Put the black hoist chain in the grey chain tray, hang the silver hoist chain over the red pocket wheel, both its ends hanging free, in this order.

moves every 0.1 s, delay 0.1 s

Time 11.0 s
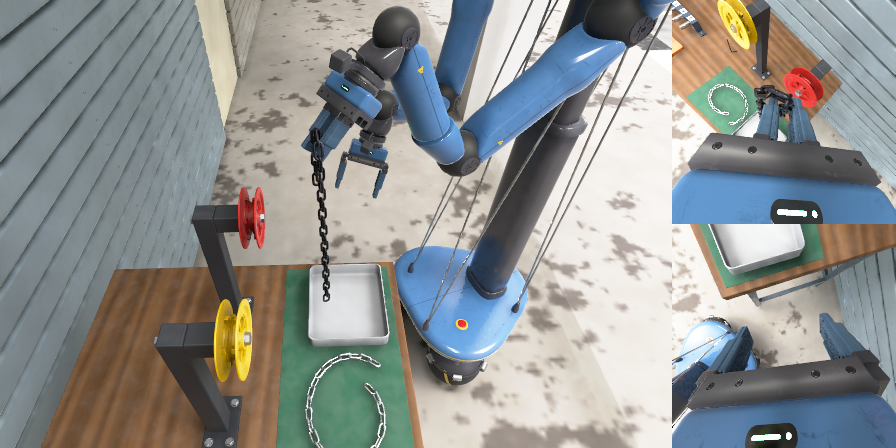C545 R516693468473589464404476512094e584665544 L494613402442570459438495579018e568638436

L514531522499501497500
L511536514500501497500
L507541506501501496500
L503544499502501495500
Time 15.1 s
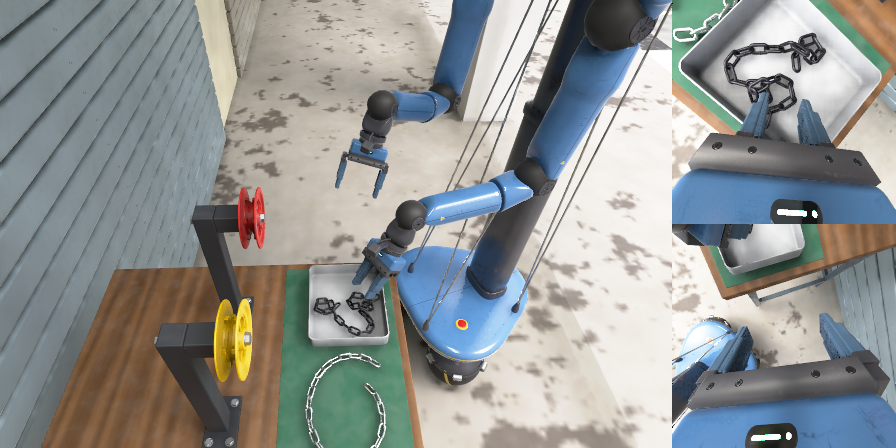C545 R516693468473589464404476512094e584665544 L520726411453582467444500583042e623666452

L503477501
L505469499
L505469490500498500500
L504475479500496500500
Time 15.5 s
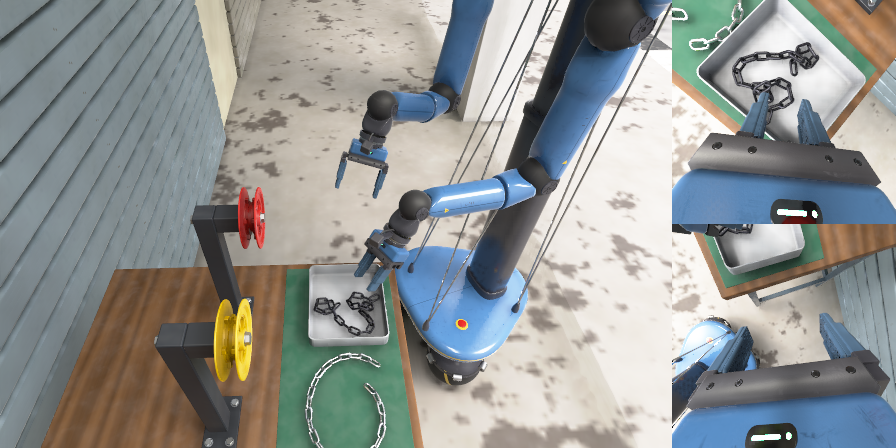C545 R516693468473589464404476512094e584665544 L521716411452582467444500583042e625667453

L503485465500495500500
L502495455500493501500
L502501449499492501500
L502502447499492500500
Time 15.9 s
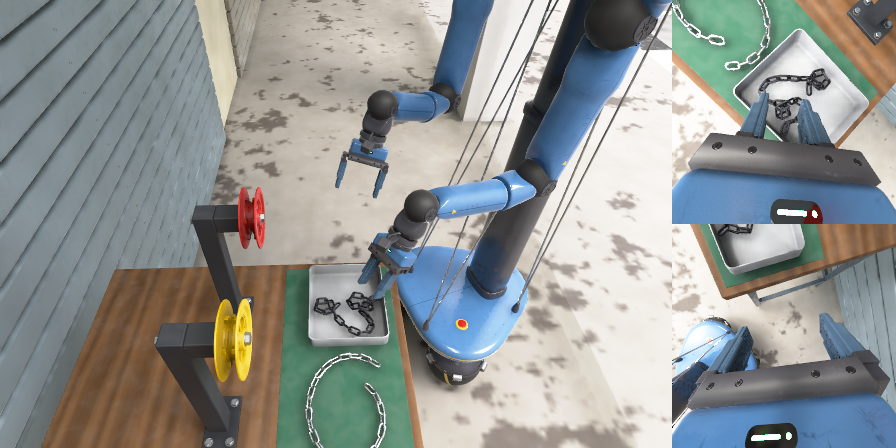C545 R516693468473589464404476512094e584665544 L523709397455581464437499578042e622666451

L503502447499492500500
L503502447499492501500
L502502447499492501500
L502502447499492500500
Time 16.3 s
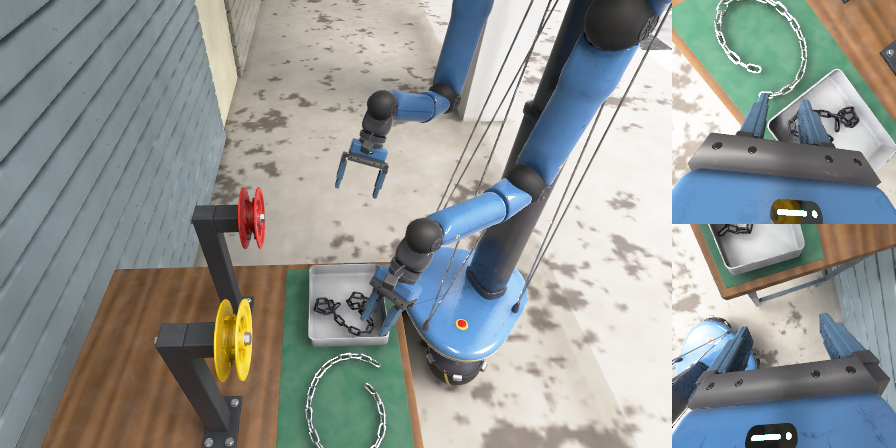C545 R516693468473589464404476512094e584665544 L524710373459581458428500570042e614664443

L502503447499491500500
L503504448499491501500
L503507450498493501500
L502512454498494501500
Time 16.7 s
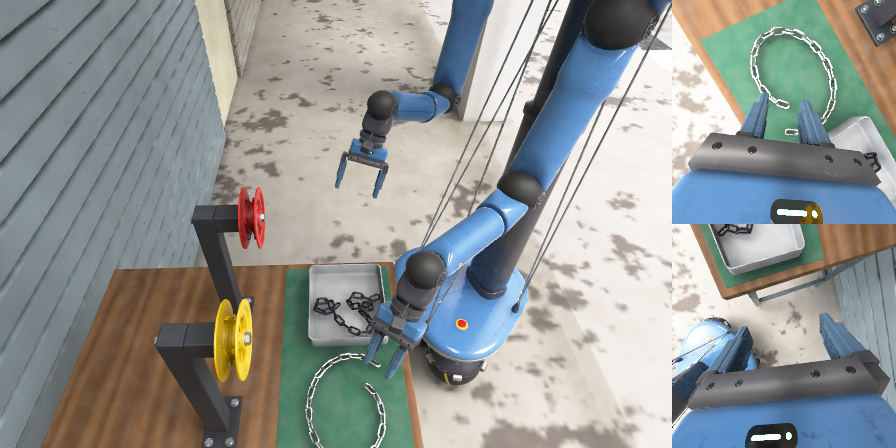C545 R516693468473589464404476512094e584665544 L525712349464580452420499560042e605659431

L502517461498495501500
L502519469498496501500
L501516480
L501511490
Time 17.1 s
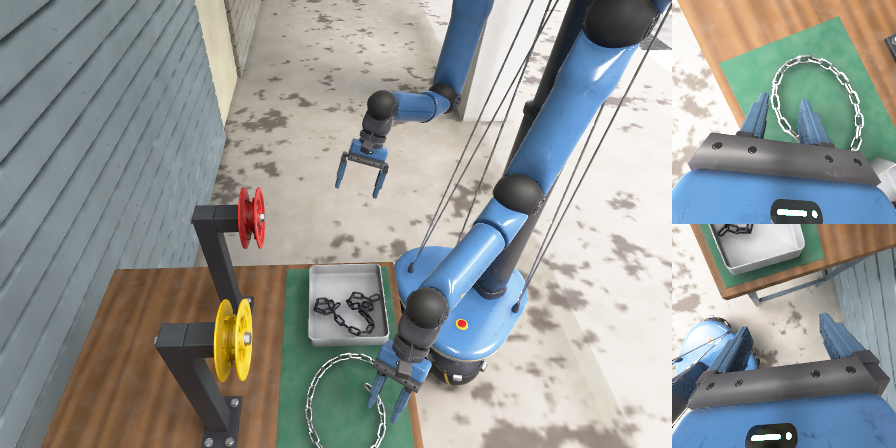C545 R516693468473589464404476512094e584665544 L526719331466578448416500554042e598652418

L500505497499500500500
L500501500
hold
hold
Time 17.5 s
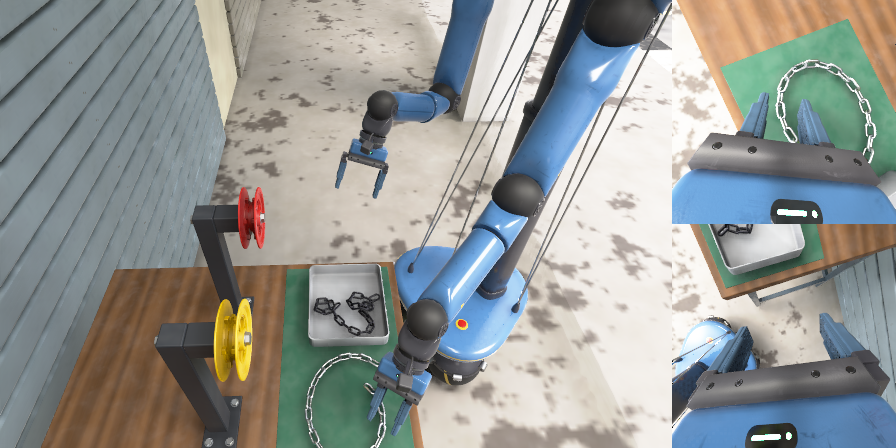C545 R516693468473589464404476512094e584665544 L526722328467578447415500553042e596649415

L500500500
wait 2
L499500500
hold
L500500500
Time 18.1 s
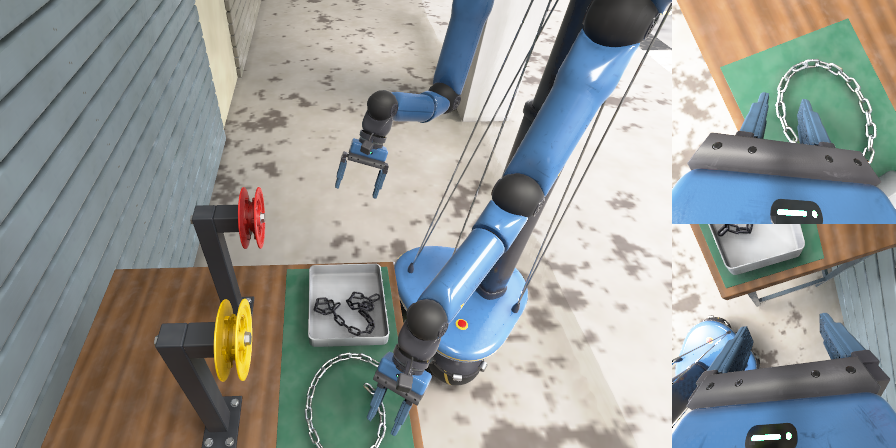C545 R516693468473589464404476512094e584665544 L526722328467578447415500553042e596649415

hold
hold
L500504500
L500509500
L500516500
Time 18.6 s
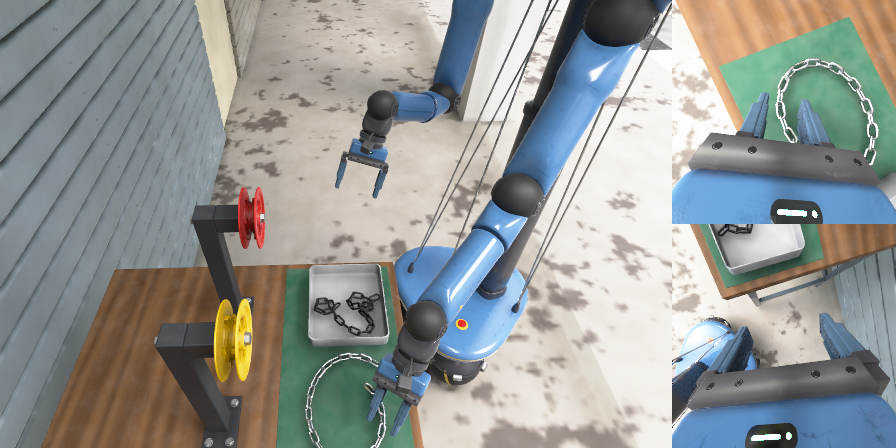C545 R516693468473589464404476512094e584665544 L526724328467578447415500553042e596649415

L500520500
L500518500
L500512501
hold
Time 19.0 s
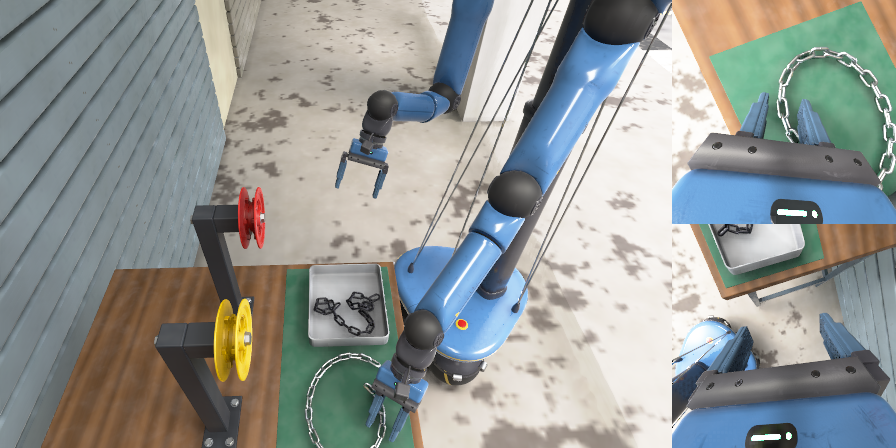C545 R516693468473589464404476512094e584665544 L526732328467578447415500553042e591643410

hold
hold
L501500500500500500460
L500500500500500500460
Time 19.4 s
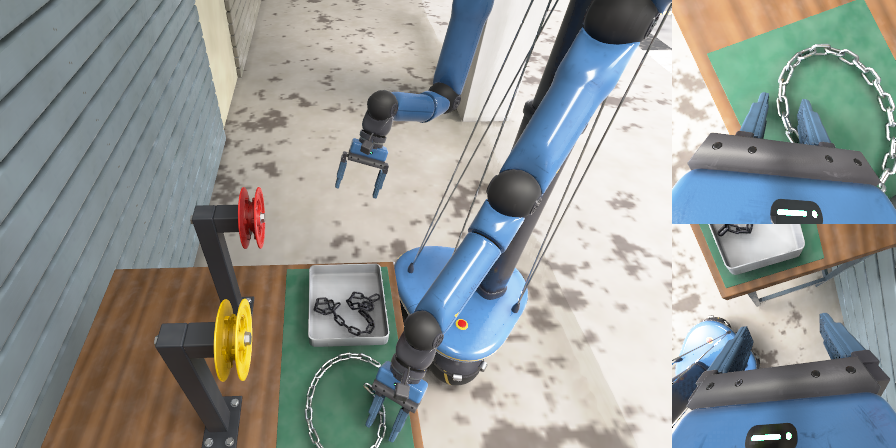C545 R516693468473589464404476512094e584665544 L526732328467578447415500553042e590642409

L500500500500500500460
L500500500
L500500500500500500463
hold
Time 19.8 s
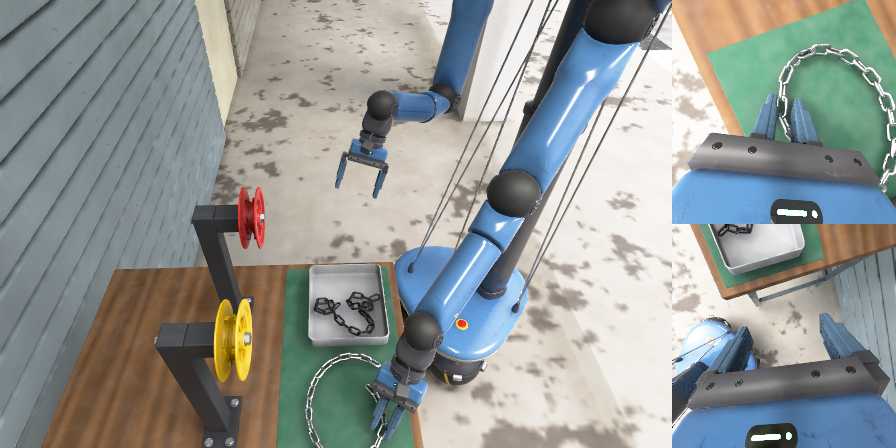C545 R516693468473589464404476512094e584665544 L526732328467578447415500553018e590642409

hold
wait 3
L500497500
L500495500
L500491501
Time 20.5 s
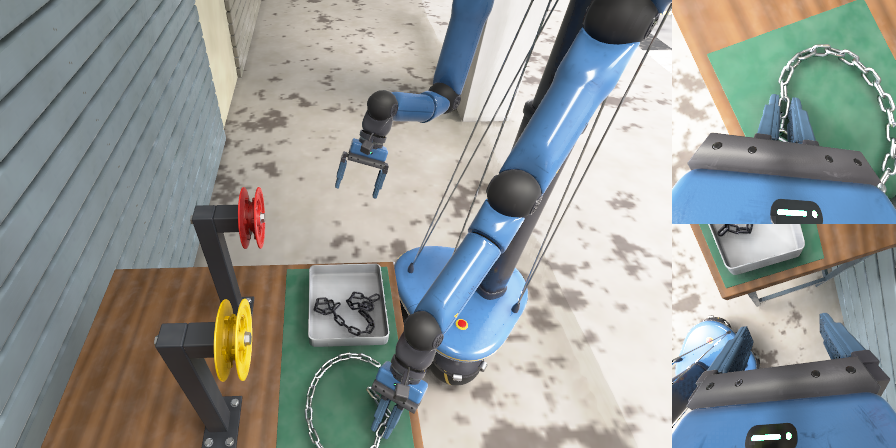C545 R516693468473589464404476512094e584665544 L526732328467578447415500553016e591642409

L500486502
L500482503
L500477504
L500473507501500501500
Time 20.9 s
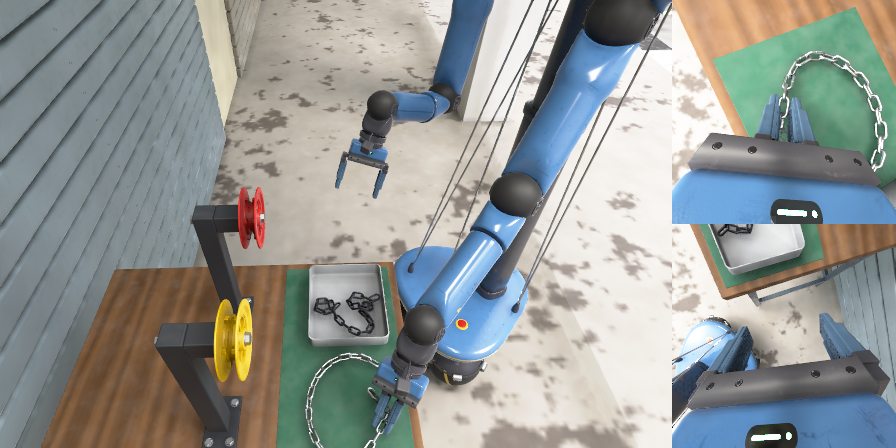C545 R516693468473589464404476512094e584665544 L526727329467578447415500553016e595648414

L500469508
L499464509501500501500
L499460510501501501500
L499455512
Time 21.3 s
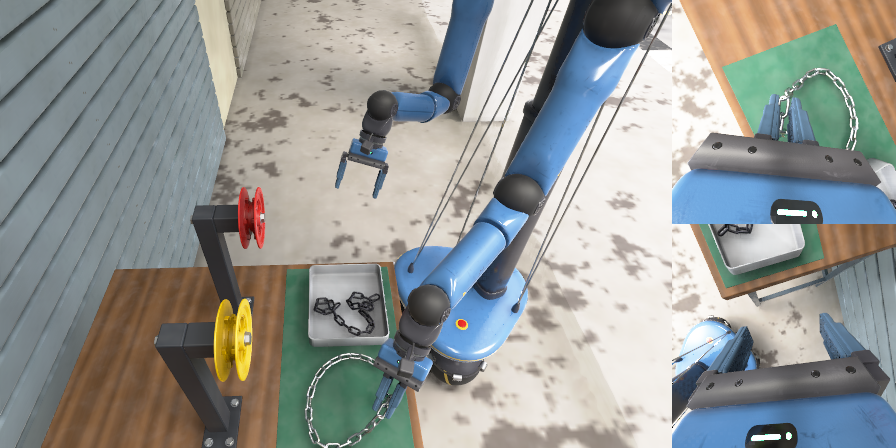C545 R516693468473589464404476512094e584665544 L526713333466578448415498553016e600654421

L499452513501500501500
L498449515502500501500
L498448516502501501500
L498448517502501501500
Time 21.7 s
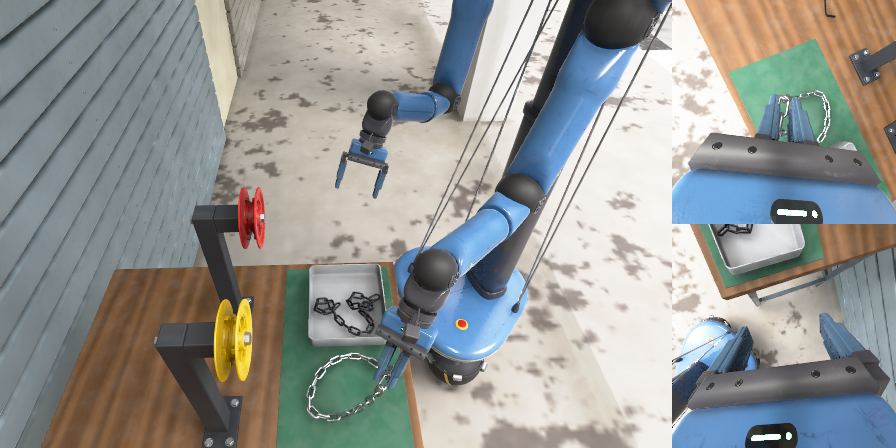C545 R516693468473589464404476512094e584665544 L525692339464579450416496554016e602656425

L498448518502501501500
L498448518502501501500
L497448517
L497448516502500501500
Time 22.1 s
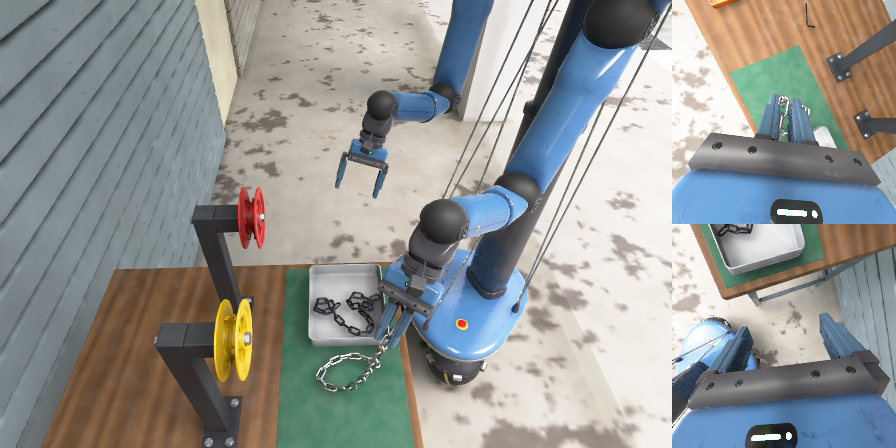C545 R516693468473589464404476512094e584665544 L525669347462579453417493555016e600655425

L498448516502501501500
L498448516500502502500
L498449514499502503500
L498450511498502504500
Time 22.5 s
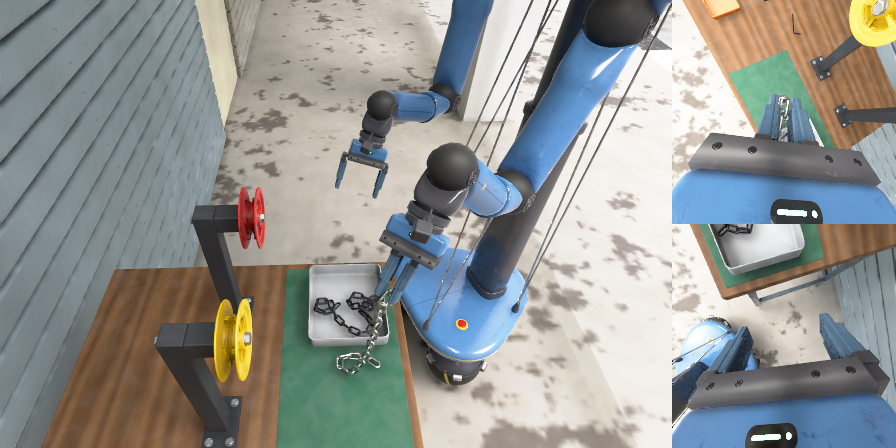C545 R516693468473589464404476512094e584665544 L524647355459579455418491557016e594651422

L497451510497503505500
L496453510496503506500
L494456509496503506500
L489459509496503505500
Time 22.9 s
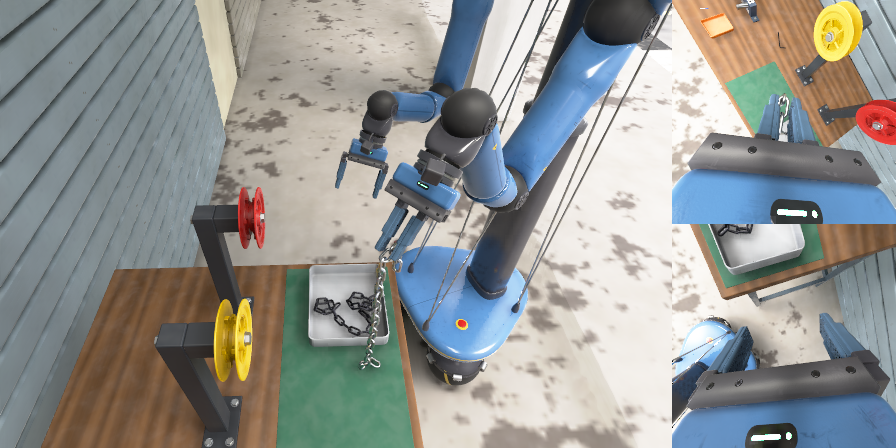C545 R516693468473589464404476512094e584665544 L523626359452574453421487561016e588646418

L484461508497503504500
L479464508497503503500
L474468509496502502500
L469471509
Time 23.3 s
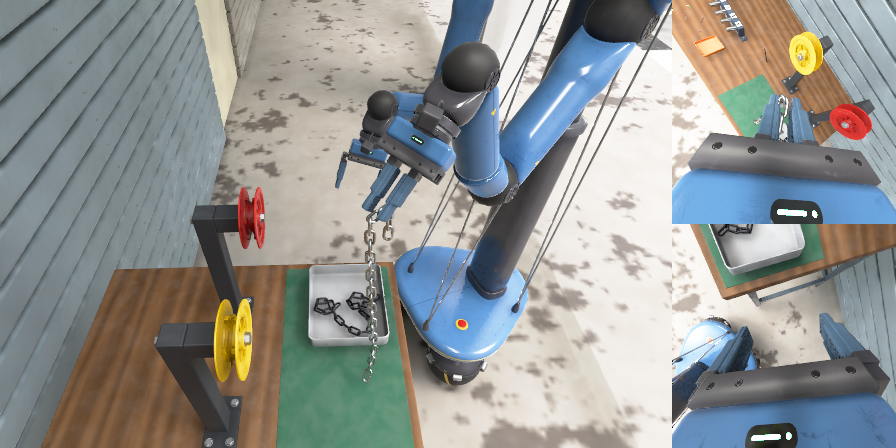C545 R516693468473589464404476512094e584665544 L516609363446569452425486565016e579638415

L465473510498500499500
L461475511498499497500
L457478512499498495500
L456481512501498494500
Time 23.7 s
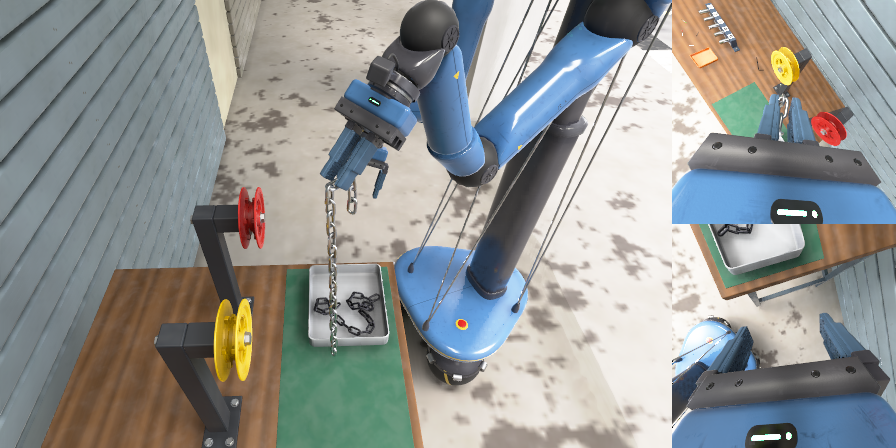C545 R516693468473589464404476512094e584665544 L500598367447569450425490565016e566626417

L457485512502497494500
L461487512502497494500
L464489511502498494500
L469490509502498495500
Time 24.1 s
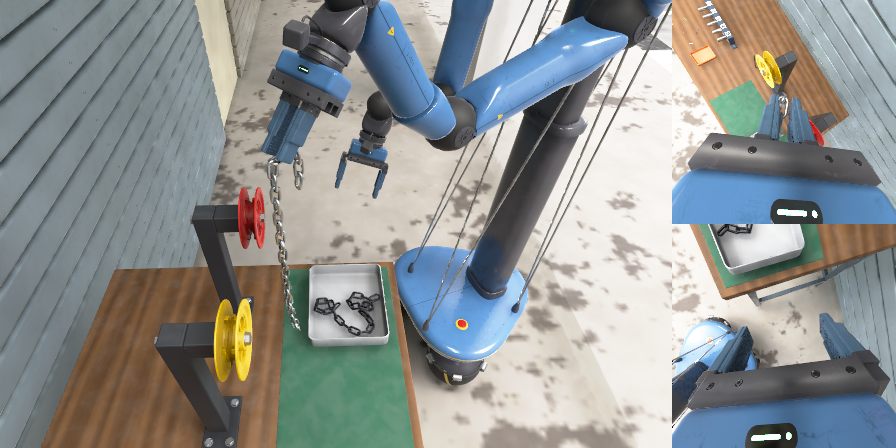C545 R516693468473589464404476512094e584665544 L480591372457575450421496562016e554607422

L474491507502498497500
L480493506502499498500
L485495505502499498500
L490496503
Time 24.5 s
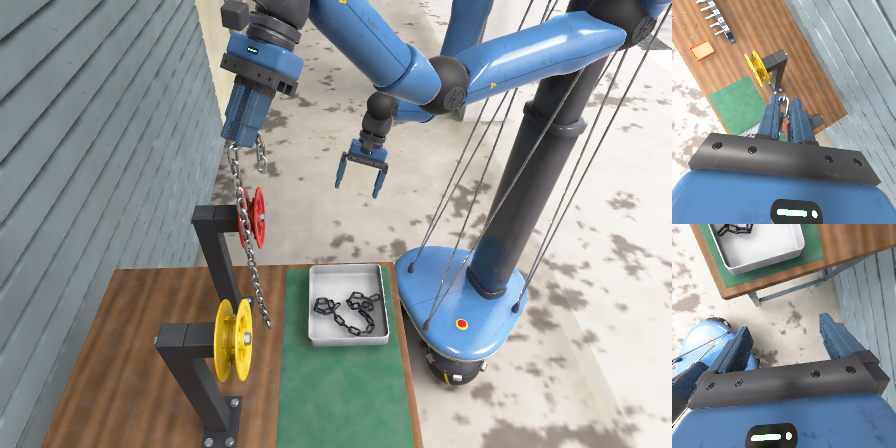C545 R516693468473589464404476512094e584665544 L468588375463580452420499560016e548591425

L495497501500500499500
L498498501
L500498501
hold
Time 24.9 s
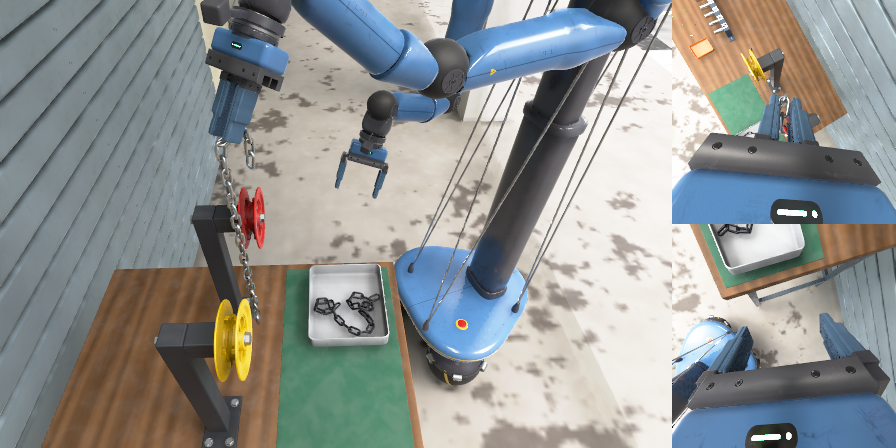C545 R516693468473589464404476512094e584665544 L465587376465581452419500559016e547586425

hold
hold
hold
hold
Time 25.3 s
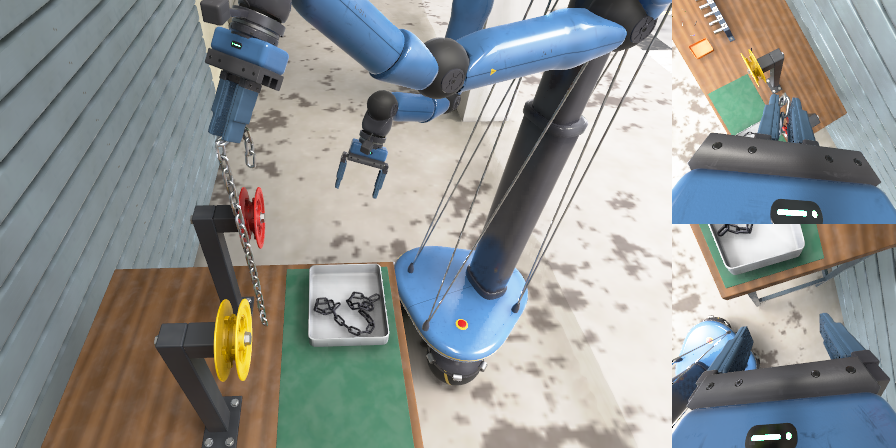C545 R516693468473589464404476512094e584665544 L465587376465581452419500559016e547586425

L501498501
hold
hold
hold
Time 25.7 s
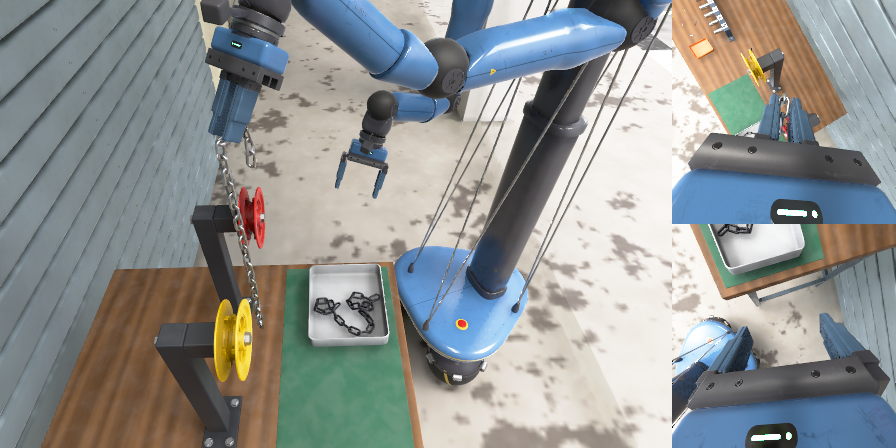C545 R516693468473589464404476512094e584665544 L465587376465581452419500559016e547586425

hold
hold
hold
hold
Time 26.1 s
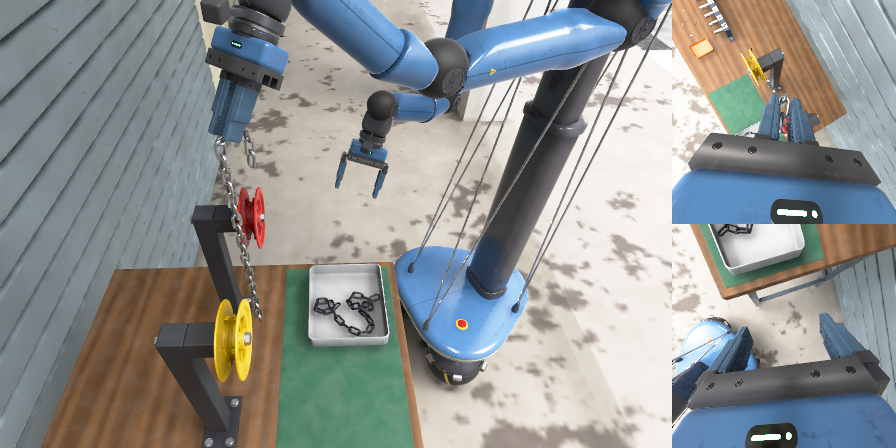C545 R516693468473589464404476512094e584665544 L465587376465581452419500559016e547586426

hold
hold
hold
hold
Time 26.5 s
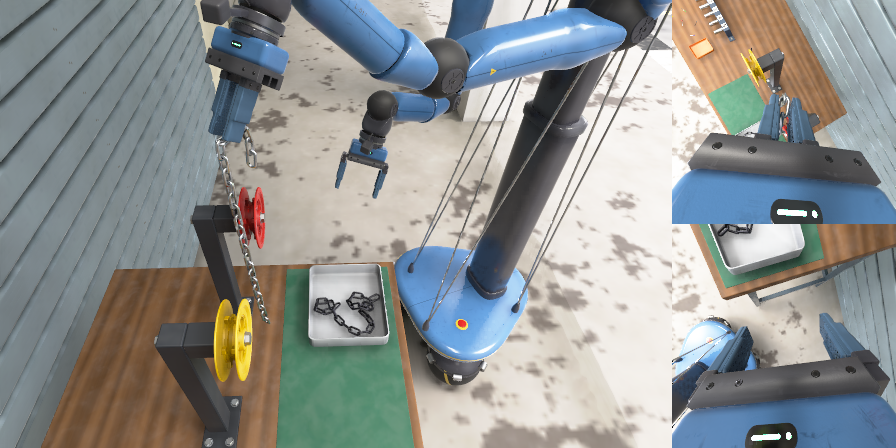C545 R516693468473589464404476512094e584665544 L465587376465581452419500559016e547586425

hold
hold
hold
hold
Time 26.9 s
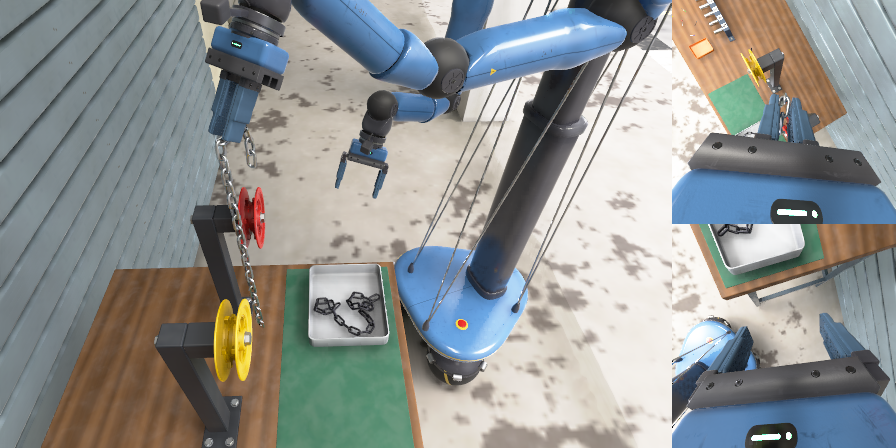C545 R516693468473589464404476512094e584665544 L465587376465581452419500559016e547586425

hold
hold
hold
hold
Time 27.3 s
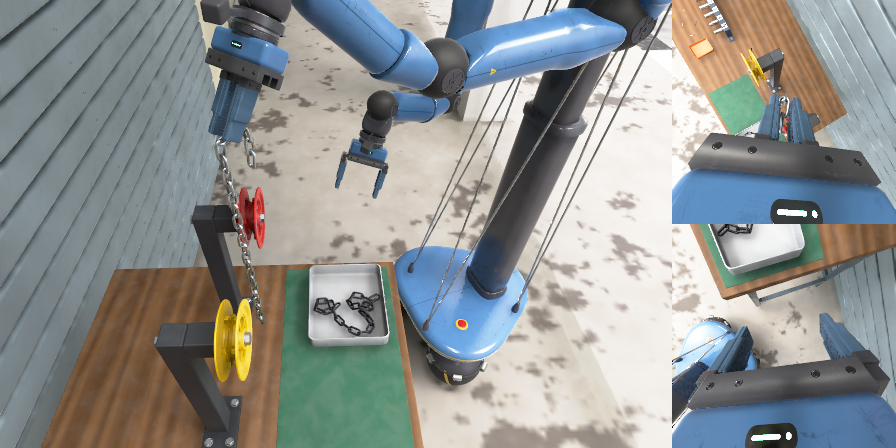C545 R516693468473589464404476512094e584665544 L465587376465581452419500559016e547586426

hold
hold
hold
hold
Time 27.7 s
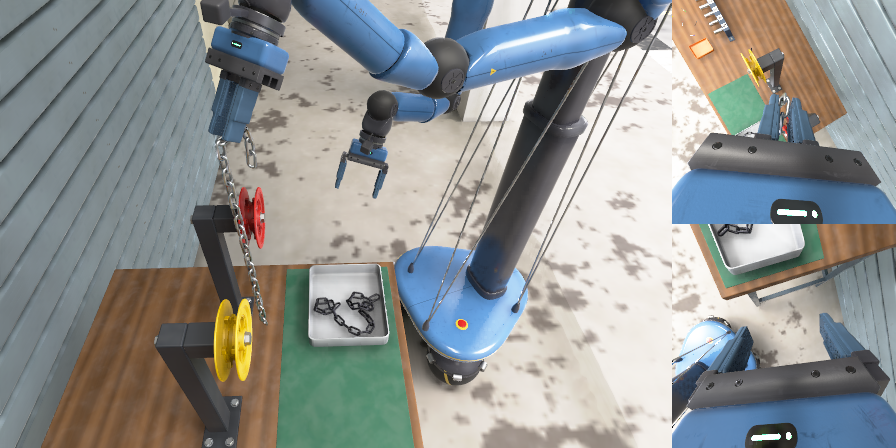C545 R516693468473589464404476512094e584665544 L465587376465581452419500559016e547586426

hold
hold
hold
hold
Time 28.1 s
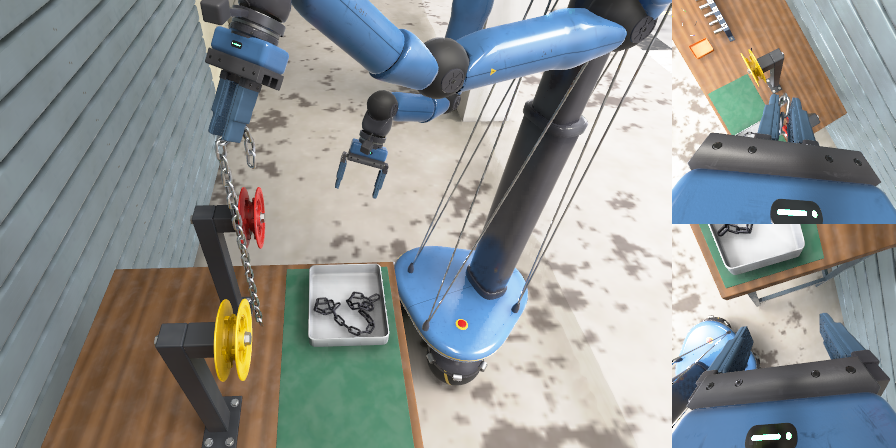C545 R516693468473589464404476512094e584665544 L465587376465581452419500559016e547586426

hold
hold
hold
hold
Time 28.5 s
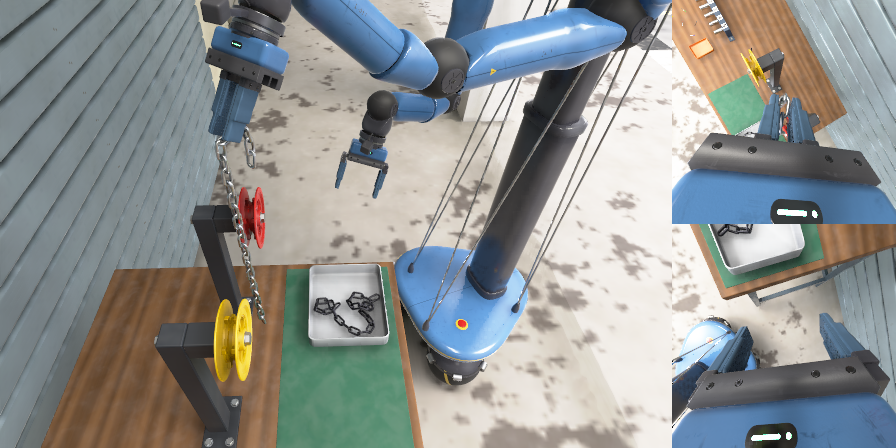C545 R516693468473589464404476512094e584665544 L465587376465581452419500559016e547586426

hold
hold
hold
hold
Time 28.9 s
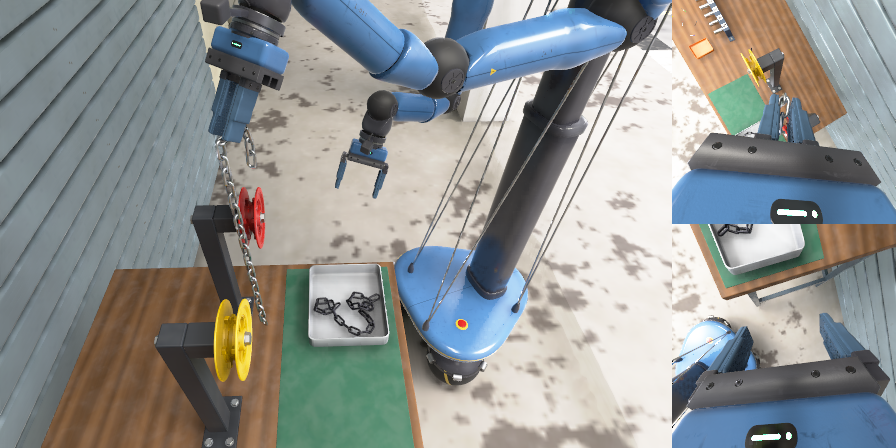C545 R516693468473589464404476512094e584665544 L465587376465581452419500559016e547586425

hold
hold
hold
hold
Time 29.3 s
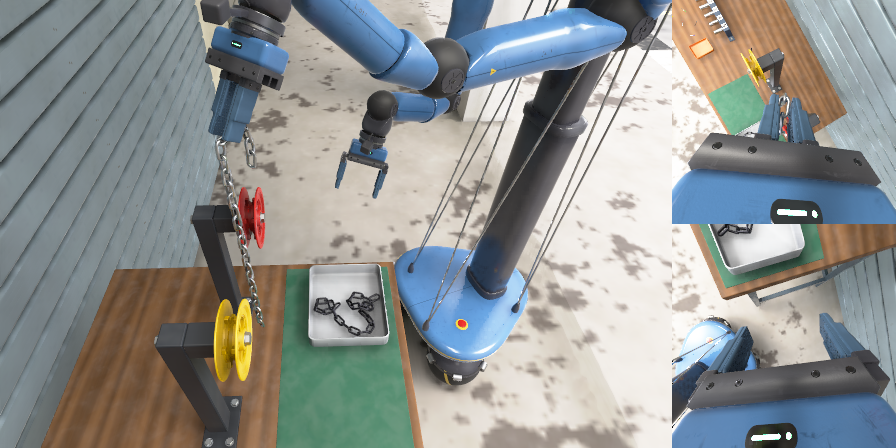C545 R516693468473589464404476512094e584665544 L465587376465581452419500559016e547586426

hold
hold
hold
hold
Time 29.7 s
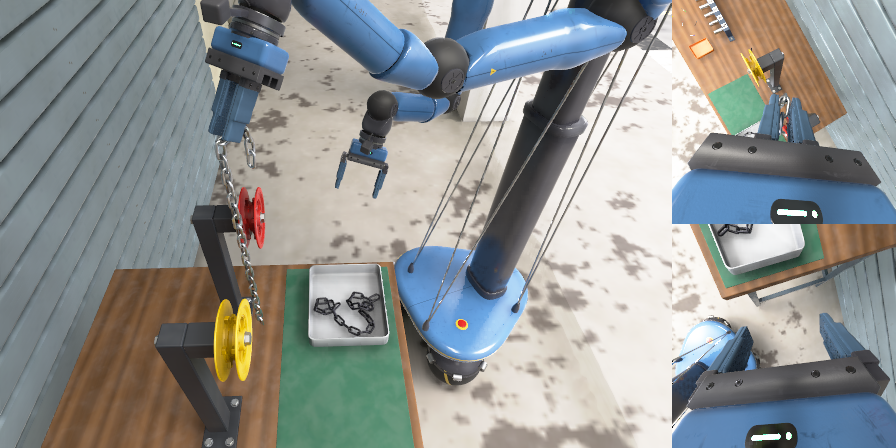C545 R516693468473589464404476512094e584665544 L465587376465581452419500559016e547586426

hold
hold
hold
hold
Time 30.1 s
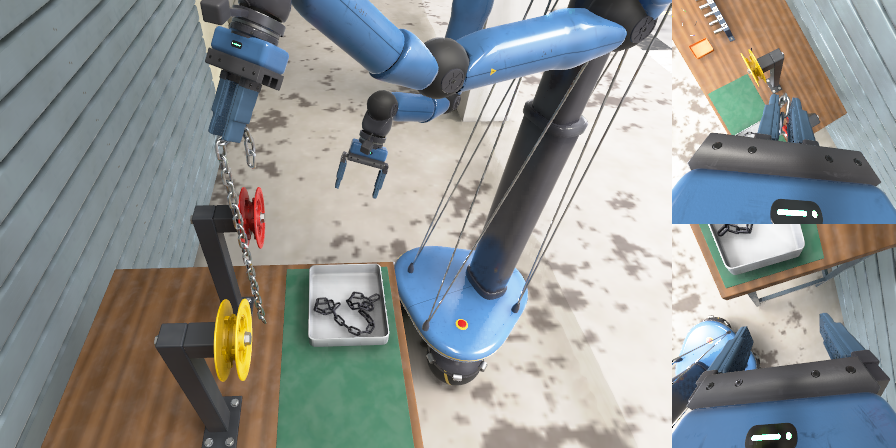C545 R516693468473589464404476512094e584665544 L465587376465581452419500559016e547586426

L501498503
L501498506
L500499511
L500499517
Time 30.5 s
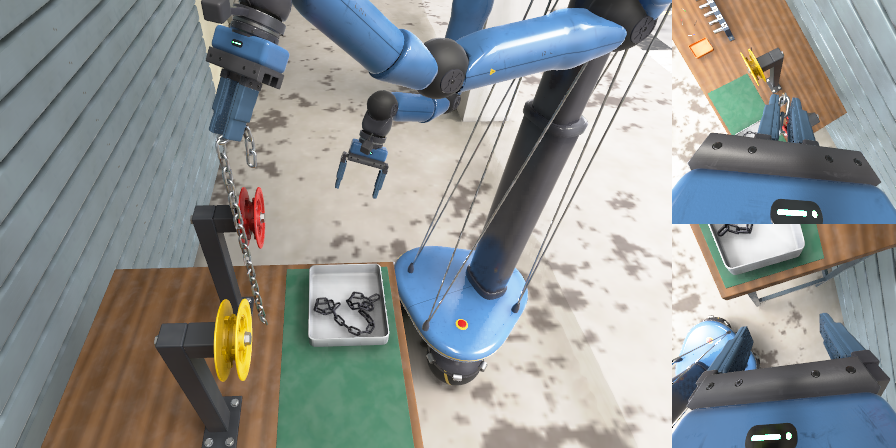C545 R516693468473589464404476512094e584665544 L465587377465581452419500559016e547586426

L500499522
L500499526
L500500531
L501502534
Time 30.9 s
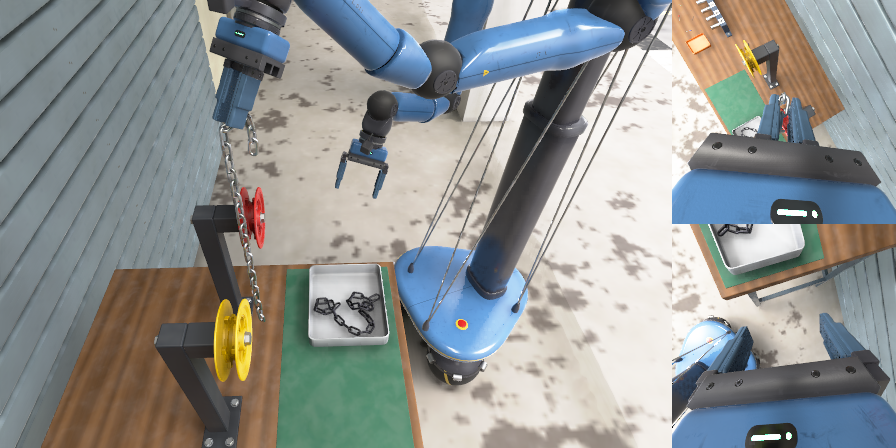C545 R516693468473589464404476512094e584665544 L464587386465581452419500559016e546589431

L500506538
L499509542499501501500
L499514545499502501500
L500518547499503501500
